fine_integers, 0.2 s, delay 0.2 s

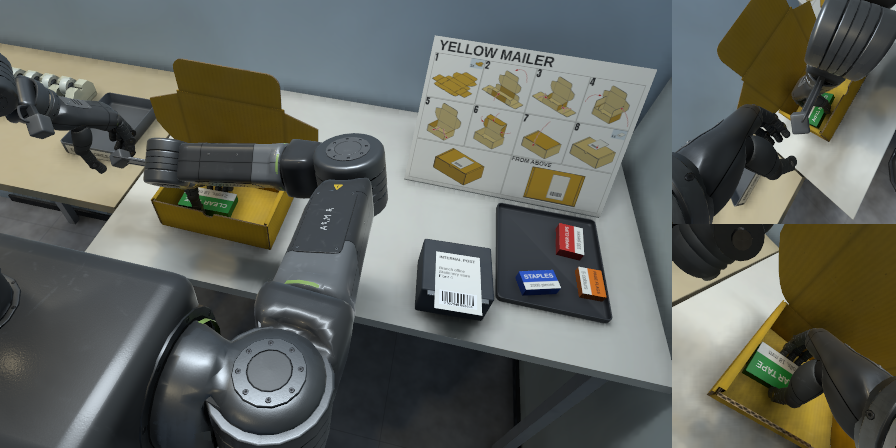R 480 95 25, 1 0 -100, 100 5 1, 50, tips 15 13 125, 21 78 126, 4 78 125, -13 78 122, -27 74 109. L 414 218 157, 0 0 -100, -86 52 0, 31, tips 14 -24 124, 21 -69 125, 4 -69 125, -12 -70 122, -28 -73 109. Base. Camera -76 -289 712, 62 13 -77, 23 -97 3
47964,9546,2512,21602,22751,58,5018,1508,1279,12459,2140,7764,12557,389,7830,12494,-1265,7765,12199,-2731,7421,10933,41448,21811,15715,15448,-27320,-8,3054,1441,-2393,12430,2144,-6946,12532,428,-6947,12496,-1245,-7001,12171,-2772,-7257,10933,0,0,0

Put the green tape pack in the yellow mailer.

47976,9590,2467,21600,22754,67,5767,1493,863,12463,2140,8136,12573,389,8150,12504,-1269,8090,12208,-2726,7899,10935,41465,21821,15720,15451,-27326,-30,3079,1453,-2369,12433,2139,-6890,12533,431,-6952,12492,-1242,-7005,12168,-2780,-7271,10934,3,-12,-1
